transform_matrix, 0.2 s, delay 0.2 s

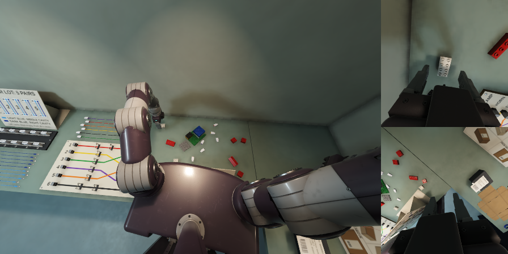R 192 -425 404, 0 -1 -100, -49 -87 1, 42. L 484 347 61, 0 0 -100, -98 -21 0, 74. Base. Head 12 60. Camera 8 14 926, 49 10 -87, 21 -98 0
right matrix: 0.869 -0.495 -0.002 0.192 -0.495 -0.869 -0.008 -0.425 0.002 0.008 -1.000 0.404; gripper: 0.042
left matrix: 0.210 -0.978 -0.003 0.484 -0.978 -0.210 -0.004 0.347 0.003 0.004 -1.000 0.061; gripper: 0.074
base: 0.000 0.000 0.000
head: 0.208 1.047

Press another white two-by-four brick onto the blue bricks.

right matrix: 0.869 -0.495 -0.003 0.192 -0.495 -0.869 -0.007 -0.425 0.001 0.007 -1.000 0.404
left matrix: 0.211 -0.977 0.001 0.485 -0.977 -0.211 0.000 0.349 0.000 -0.001 -1.000 0.052; gripper: 0.046
